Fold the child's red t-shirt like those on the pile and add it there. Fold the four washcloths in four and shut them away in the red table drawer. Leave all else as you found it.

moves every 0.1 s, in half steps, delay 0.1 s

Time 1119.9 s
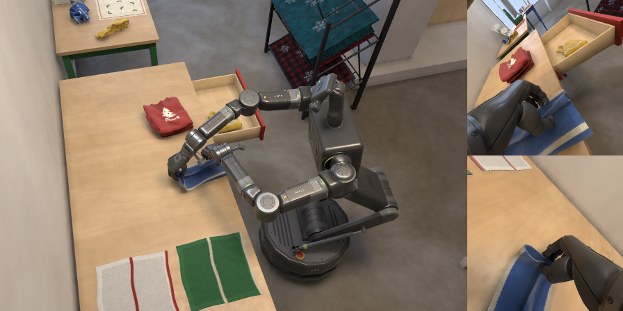C552 R458891523508600504409509459000t517543622i523557625m504554624r487550622l472552610e533832587 L497890547499600502540503408028t515473624i521431625m504430625r487429622l472427610e549845459

L500516500t500503501i500500501l501501500
L500514500
L502514499t500502500m500501500
L502514499
L502514499r500501500l500501500
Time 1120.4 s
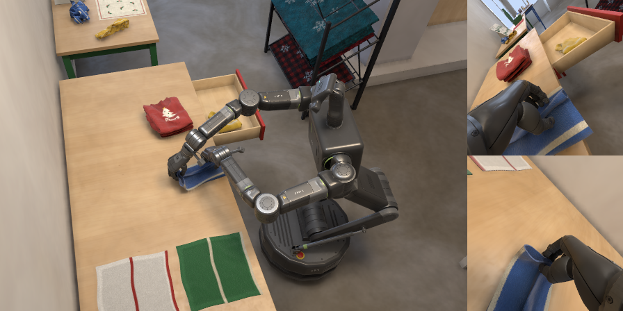C552 R458891523508600504409509459000t517543622i523557625m504554624r487550622l472552610e533832587 L496894547499600502540503408030t515476624i521431626m504430625r487430622l473428610e549847459

L502512499
L502508499
hold
hold
hold
Lt500502500i500498499m500498500r500498500l500498499
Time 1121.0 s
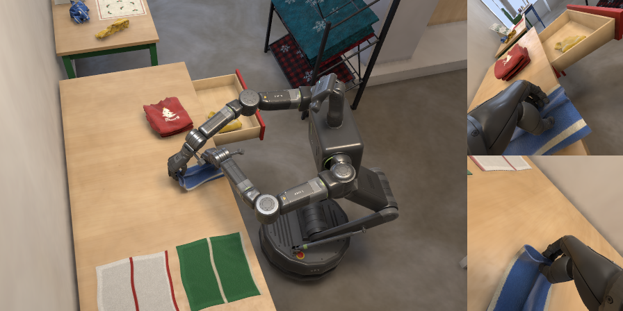C552 R458891524508600504409509459000t517543622i523557625m504554624r487550622l472552610e533832587 L496897546499600502540503408030t515475624i521431626m504431625r487431622l473428610e549848459

hold
Lt500505500i500495499m500495500r500496500l500496500
Lt500505500i500497500m500495500
Lt500506501
Li500500501
Lt500506501i500498501m500496501r500498500l500498500
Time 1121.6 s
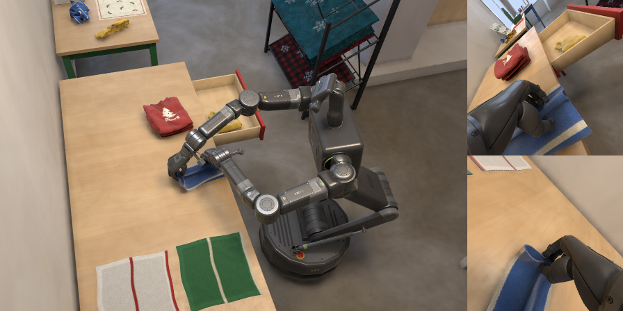C552 R458891524508600504409509459000t517543622i523557625m504554624r487550622l472552610e533833587 L496897546499600502540503408038t515480624i521427625m504426625r487426622l473424609e549848459

Lt500506500
L502500499t500508500i500496500m500494500r500496500l500496500
Lt500508500i500495500
hold
hold
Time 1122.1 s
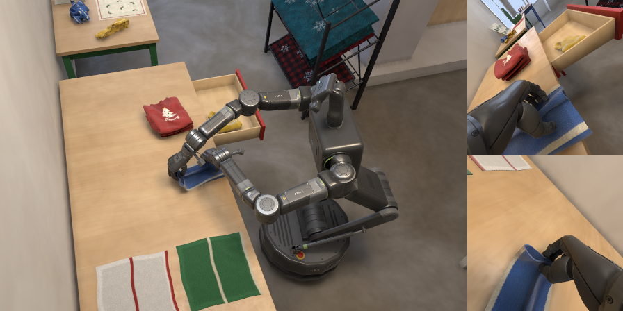C552 R458891524508600504409509459000t517543622i523557625m504554624r487550622l472552610e533833587 L496897546499600502540503408050t515486625i521422626m504420625r487422622l473420610e549848459

Lt500506499i500496499m501497500r500498500l500498500
Li500496499
Lt500507500i500494500m500496501r500496500l500496500
Li500495500m500497500
L504498500t501507500i500494500m500495500r500496500l500496500
Li500495500m500496500
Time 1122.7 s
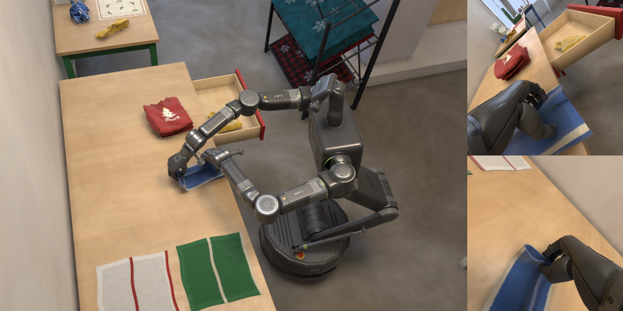C552 R458891524508600504409509459000t517543622i523557625m504554624r487550622l472552610e533832587 L496897546499600502540502408060t515491624i521416625m504416625r487418622l472416610e549848459

Lt501507500i500496500m500495500r500496500l500497500
Li500500501l500498500
L502498499t500506500i500500501m499495500r500496500l500497499
hold
Lt500506500i500497500m499495500r500496500l500496499
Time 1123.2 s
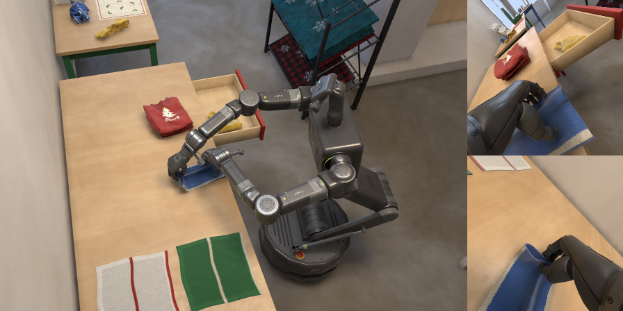C552 R458891524508600504409509459000t517543622i523557625m504554624r487550622l472552610e533832587 L497897546499600502540502408070t515497624i521412626m504411625r487414622l472412609e549848458

Lm500499500l501499500
Lt501505499i500495499m500499500r500496500l501498499
Li500497499l500498499
L502500499t501504499i500496500m500498500r500496500l499495498
Lt500503500i500498500l499494498
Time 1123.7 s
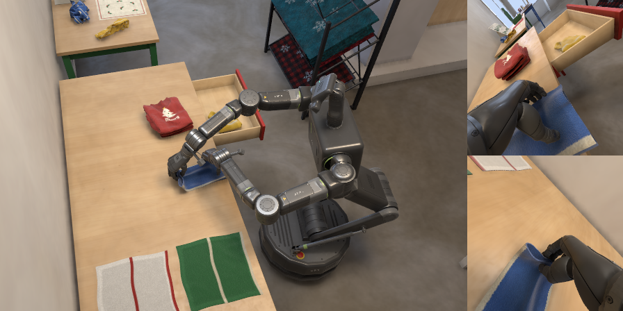C552 R458891524508600504409509459000t517543622i523557625m504554624r487550622l472552610e533832587 L496897546499600502540502408080t515503624i521408625m504407625r487408622l473410609e550848458

hold
Lt500500501
Lt500499501
Lt500498500
Lt500498500
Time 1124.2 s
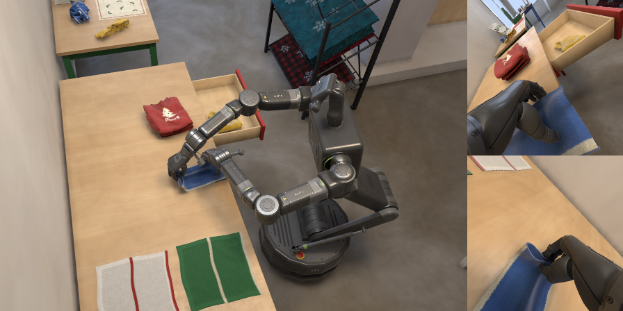C552 R458891524508600504409509459000t517543622i523557625m504554624r487550622l472552610e533832587 L496897546499600502540502408084t515504624i521406625m504406625r487406622l472404607e550848458

L503498501t500495501i500503500m500502500r500504500l500504502
L503490501t500489502i500507501m500504500r500507500l500507502
L501482502t500487502i500507501
L501470502t500493500i500504500l500503501
L503462501t500504498i500495499m500498500r500494500l500495499e497478502
L503458498501498502500e500474496
